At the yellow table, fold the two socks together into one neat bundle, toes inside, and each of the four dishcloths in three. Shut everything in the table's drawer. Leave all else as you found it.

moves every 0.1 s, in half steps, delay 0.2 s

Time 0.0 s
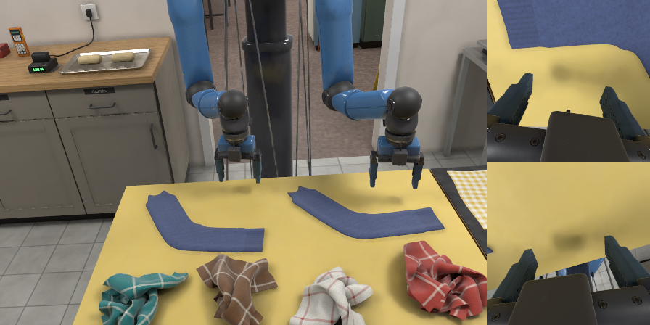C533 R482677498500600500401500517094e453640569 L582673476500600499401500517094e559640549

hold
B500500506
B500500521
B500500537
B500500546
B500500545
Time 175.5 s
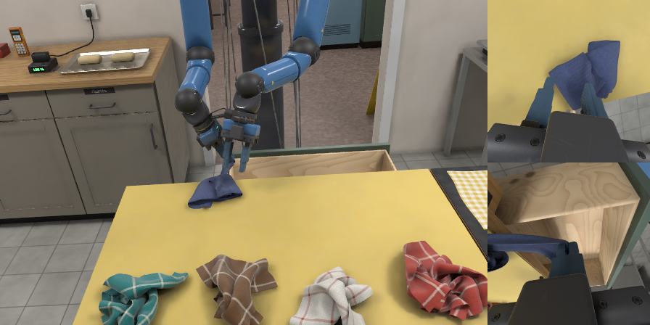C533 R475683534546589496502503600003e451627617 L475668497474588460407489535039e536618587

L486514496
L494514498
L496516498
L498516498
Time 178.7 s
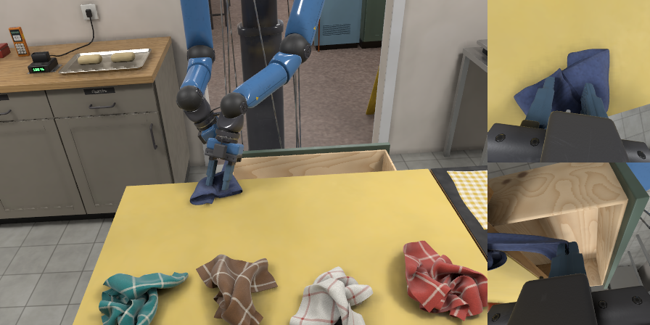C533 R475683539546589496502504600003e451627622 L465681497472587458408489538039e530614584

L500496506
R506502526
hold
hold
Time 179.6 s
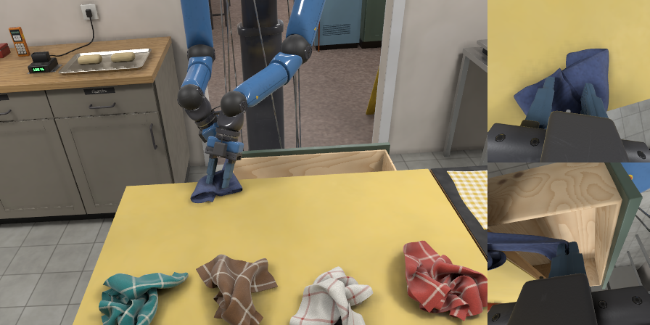C533 R476683542546589496502504600003e451626625 L465681500472587458408489538039e531615586

R506504534 L500496514
R506504532
hold
hold
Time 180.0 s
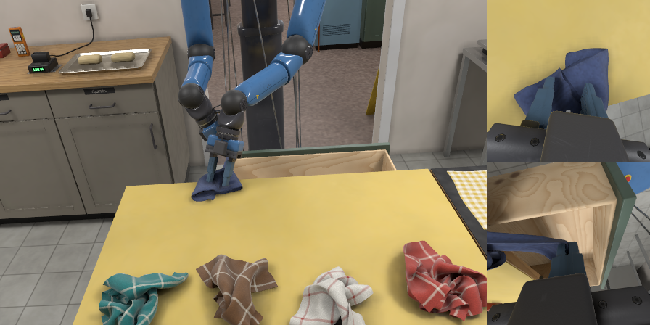C533 R476683543546589496502504600003e451626626 L465681501472587458408489538039e532616587

hold
R506502530 L500496508
R506502534 L500496512
R508502536 L500498514
R508502534 L502496514
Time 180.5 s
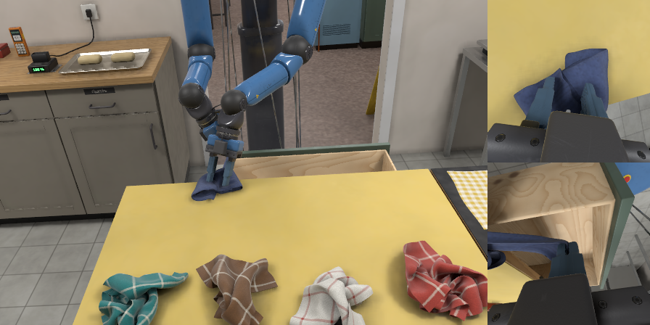C533 R476683544546589496502504600003e451626627 L465681502472587458408489538039e532616588

R506504534 L502496514
R506504534 L500498512
R506502532
hold
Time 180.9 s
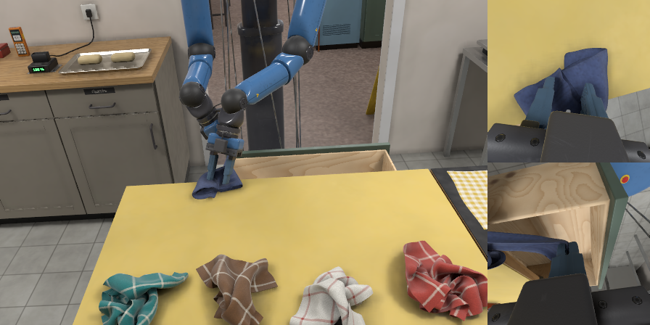C533 R477683546546589496502504600003e451626629 L465681504472587458408489538039e533617589

hold
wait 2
R506502530
R506502534
R506504534
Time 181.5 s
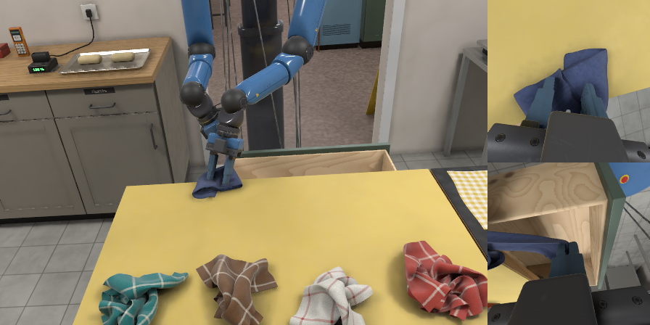C533 R477683547546589496502504600003e451626630 L465681504472587458408489538039e533617589

R508504534 L502496506
R508502536
R506502536
hold
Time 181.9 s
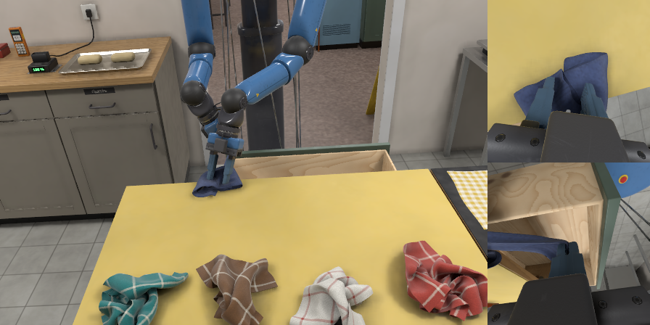C533 R477683549546589496502504600003e451626632 L465681505472587458408489538039e533617590

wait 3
L500496504
L500494506
L502494508
hold
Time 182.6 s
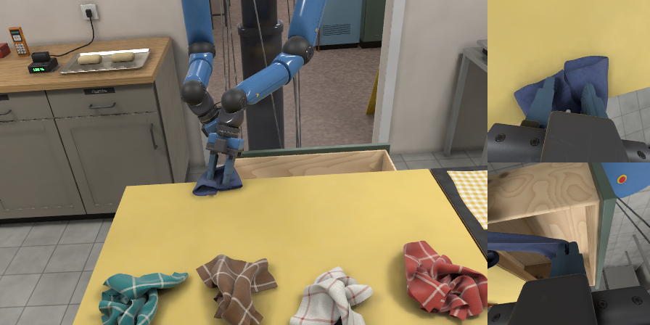C533 R477683549546589496502504600003e451626632 L465681505472587458408489538039e533618590

hold
hold
R506502530
R508502534
R508502534
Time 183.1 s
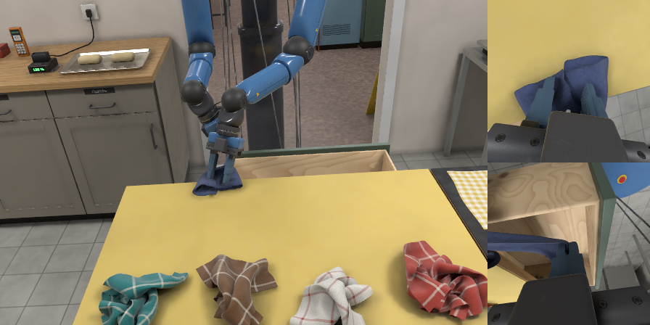C533 R477683549546589496502503600003e451626632 L465681505472587458408489538039e533618590

R506502534
R506504536
R506504534
R506502530
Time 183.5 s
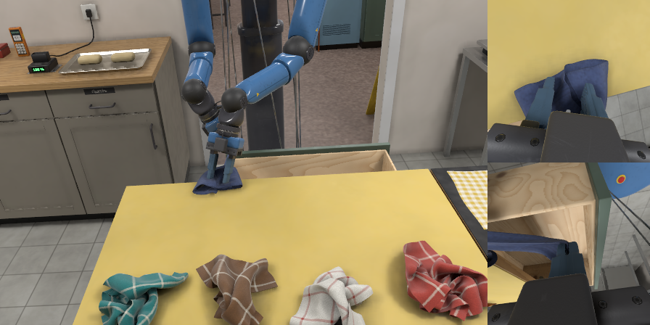C533 R478683551546589496502504600003e451626634 L465681505472587458408489538039e533618590

R506502528
hold
hold
hold
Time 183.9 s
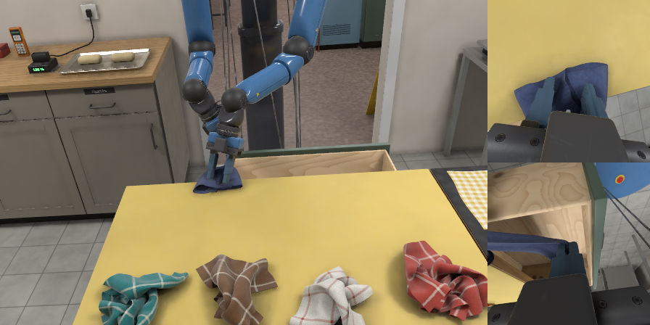C533 R478683552546589496502504600003e451625635 L465681505472587458408489538039e533618590

R506502530
R506502534
R506502534
R506502534
R506504534
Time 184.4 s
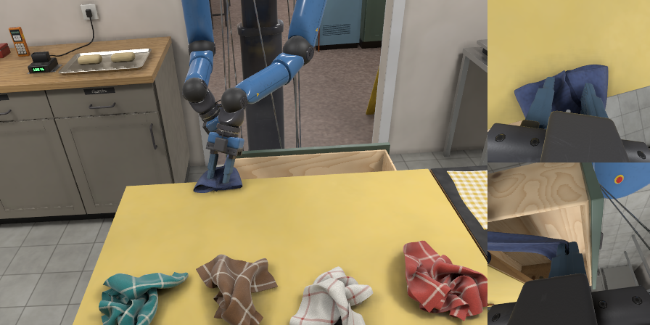C533 R478683554546589496502504600003e451625636 L465681505472587458408489538039e533618590

R506504534
R506502532
hold
hold
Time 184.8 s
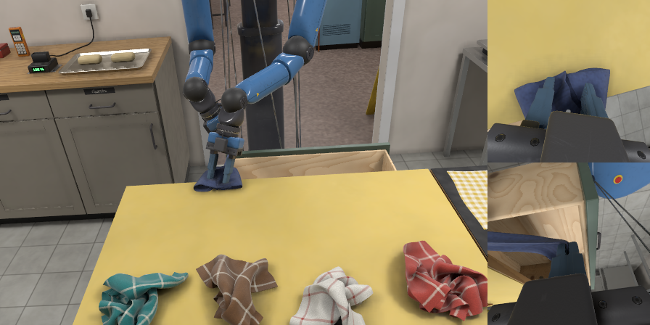C533 R478683555546589496502504600003e451625638 L465681505472587458408489538039e533618590

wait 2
L500498504500500500493
L500498504500500500490
L500498504
L502500506498500500494
hold
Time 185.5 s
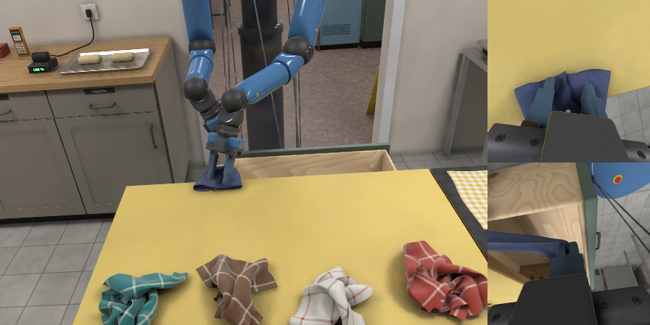C533 R478683555546589496502504600003e451625638 L465681505472587459408489538029e533618590

hold
L500496504
L500496504500500500494
hold
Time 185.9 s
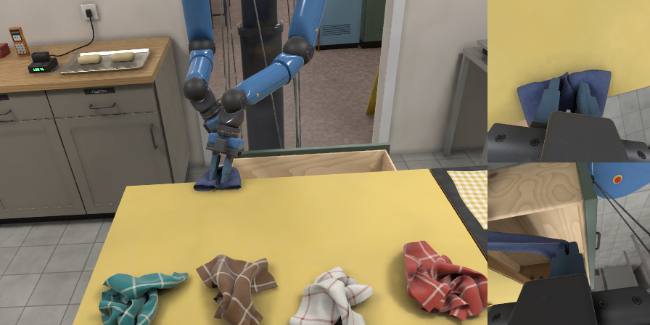C533 R478683555546589496502504600003e451625638 L465681505472586458408489538026e533618590

hold
hold
L502498504500500500494
hold
hold
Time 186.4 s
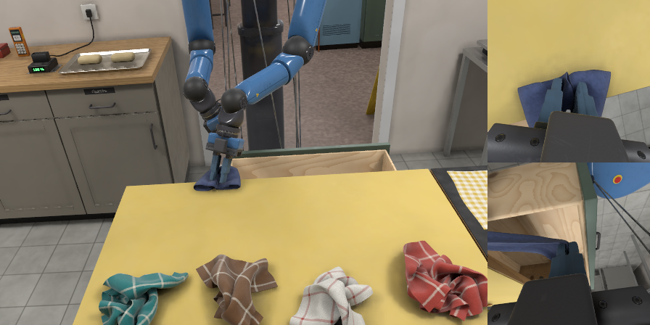C533 R478683555546589496502504600003e451625638 L465681505472587458408489538020e533618590

hold
L500496506498500502495
hold
L500496504500500500500
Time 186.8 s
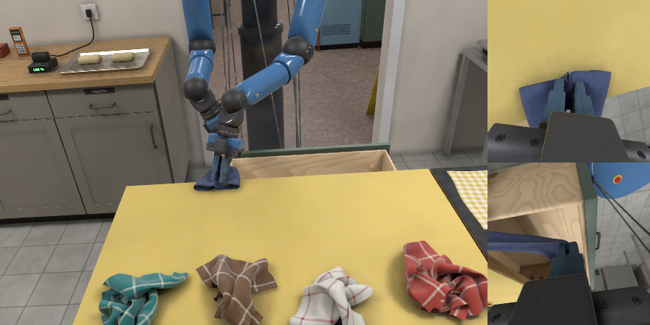C533 R478683555546589496502504600003e451625638 L465681505472586458408489538010e533618590

hold
L502496504500500500497
L502494506500500500497
L500492504
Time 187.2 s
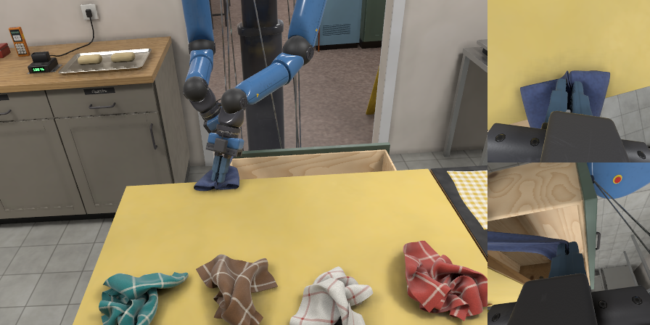C533 R478683555546589496502504600003e451625638 L465681505472587458408489538007e533618590

L500492504
L502492504
hold
hold
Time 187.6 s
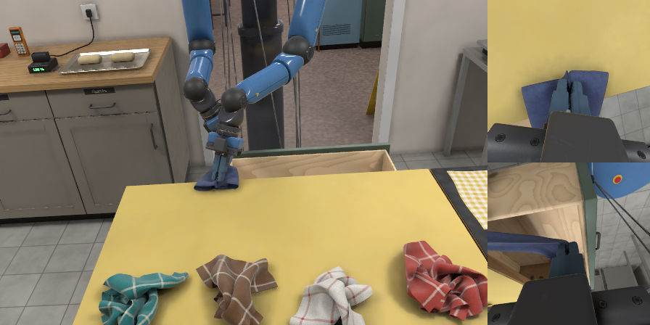C533 R478683555546589496502504600003e451625638 L465680505472587459408489538007e533618590

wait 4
R506504530 L500494508
R506504534 L500494512
R506502534 L500494512
R506502534 L500494512498500500500
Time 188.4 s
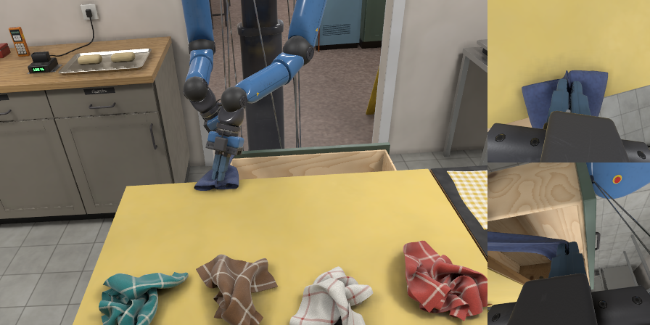C533 R478683556546589496502503600003e451625639 L465680505472587459408489538007e533618590

R506502536 L502494512
R506502534 L502494510
R506502530
hold
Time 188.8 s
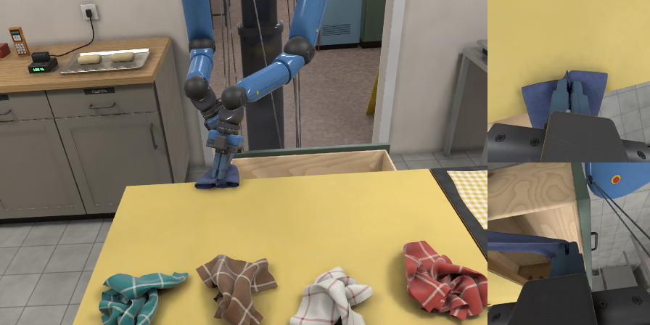C533 R479683558546589496502504600003e451624641 L465680507472587458408489538007e534619592

L500498506
hold
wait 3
R506502530 L502494506
R506502534 L502494510
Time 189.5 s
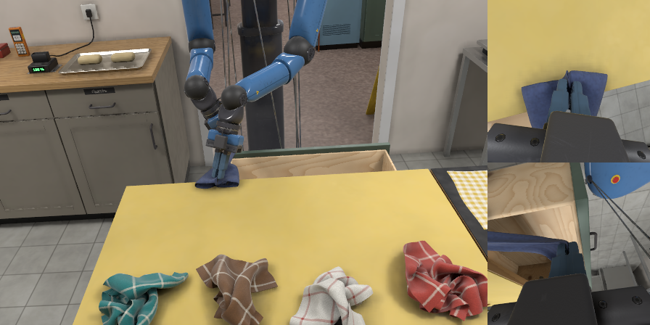C533 R479683558546589496502504600003e451624641 L465680507472587458408489538007e534619592

R506504536 L500496512
R506504536 L500496512
R506502536 L500494512
R506502534 L502494510
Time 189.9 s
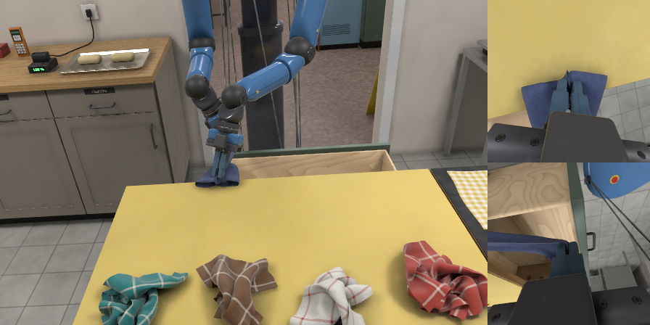C533 R479683560546589496502504600003e451624643 L465680508472587458408489538007e535619593

R506502530 L502494508
hold
R504500516504498498500
hold
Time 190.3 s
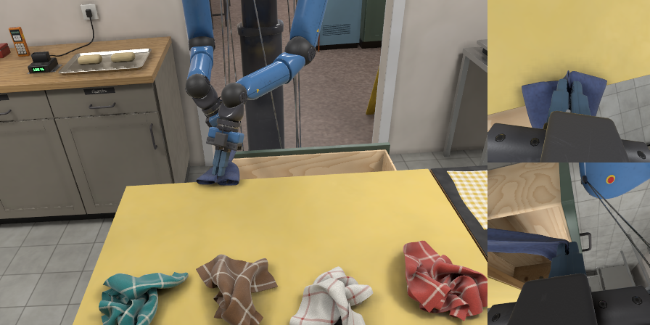C533 R480683563547588497502502600003e451623644 L465679510472586458408489538007e535619594

hold
hold
L500498502
L500498500
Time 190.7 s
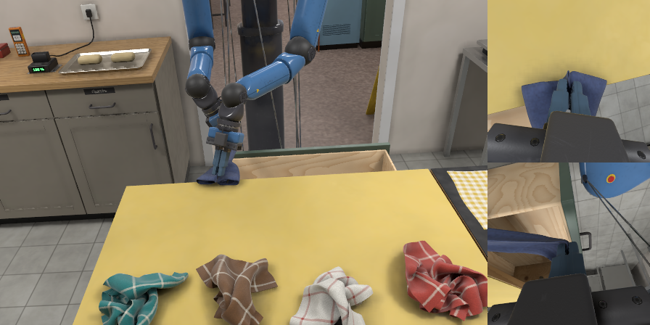C533 R480683563547588497502502600003e451623645 L465679510472587458408489538007e535619594

hold
hold
hold
R504502520 L500496506
R504500524 L500496510
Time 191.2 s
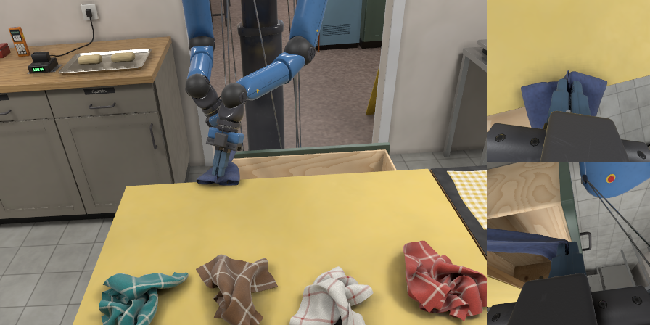C533 R480683563547588497502502600003e451623644 L465679509472587458408489538007e535619593

R504500526 L500496510
R504502526 L502496510
R504502528 L502496510
R506502530 L500496510
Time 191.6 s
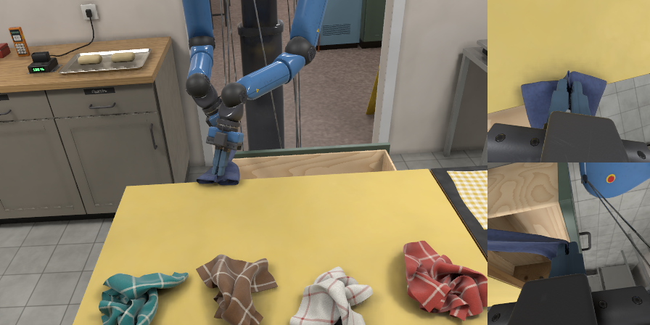C533 R480683564547588496502503600003e451623646 L465679510472587458408489538007e535620594

L500494508
R504502526
hold
hold
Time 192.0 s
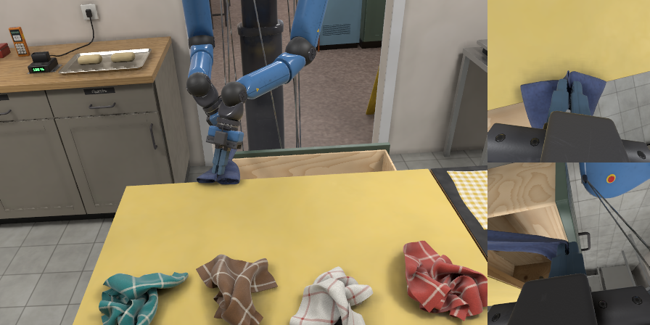C533 R480683564547588496502504600003e450623647 L465679511472587458408489538007e536620595

hold
hold
L502496508
hold
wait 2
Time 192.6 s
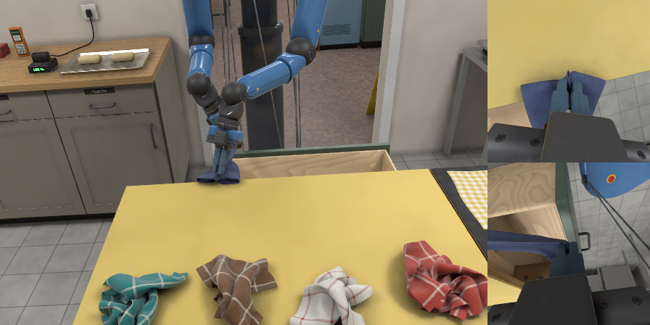C533 R480683564547588496502504600003e450623647 L465679512472587458408489538007e536620595

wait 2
R504502528 L500494508
R506502532 L500494512
R506502536 L502496512
R506502538 L502494512
R506502538 L500494512
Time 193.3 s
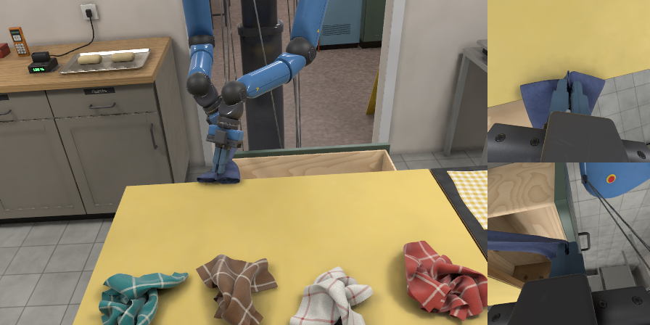C533 R480683565547588495502504600003e450622648 L465679512472587458408489538007e536620596

R506502538 L500494512
hold
hold
hold
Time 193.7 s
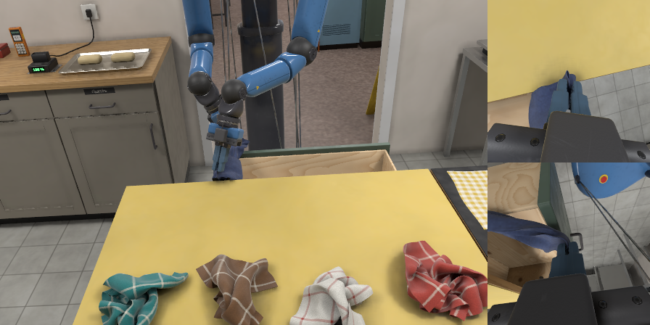C533 R481683571547588499501500600003e450622651 L465678515472586458408489538007e537621597

R500502496
hold
hold
L502498500
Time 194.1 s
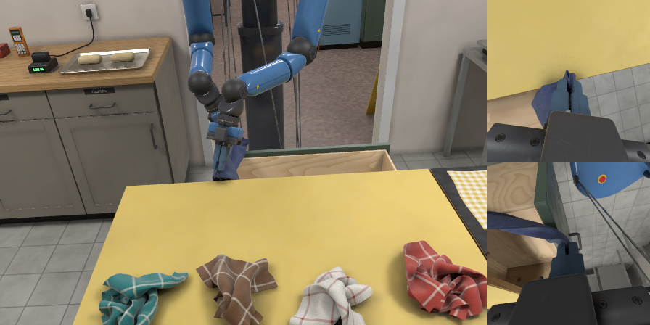C533 R481684570547588499501500600003e450622650 L465678514472586458408489538007e537621597

L500500498
hold
hold
hold
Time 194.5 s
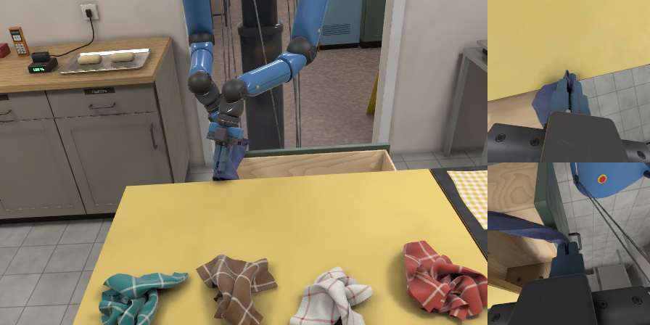C533 R481683571547588499501500600003e450622650 L465678514472586458408489538007e537621596

hold
hold
R498482502496498502500 L506484504502496498500
R496466504492496504500 L510468506504494498500
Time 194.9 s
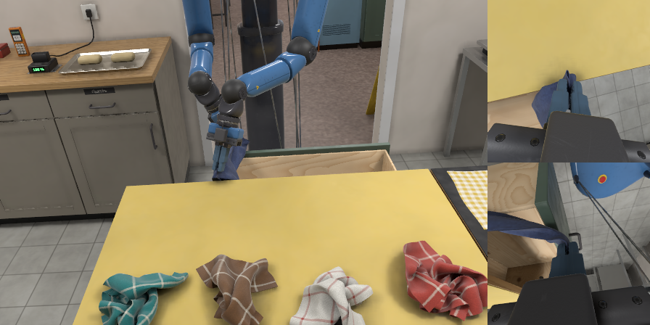C533 R481684570547588499501500600003e450622650 L465678514472586458408489538007e537621596

R494460506492496504500 L510460506506492498500
R496460506492496504500 L512462506506492496500
R496460506490496504500 L512462506506492496500
R496464504490496504500 L510466506506492498500
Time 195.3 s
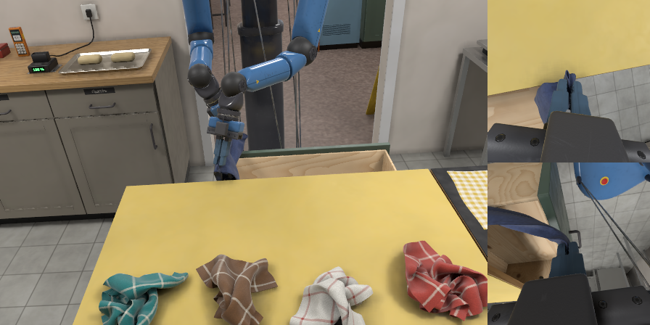C533 R480678571545589496499505600003e449621653 L467672515475588459407489534007e537621597

R498478502 L506478502
hold
R500500500
hold
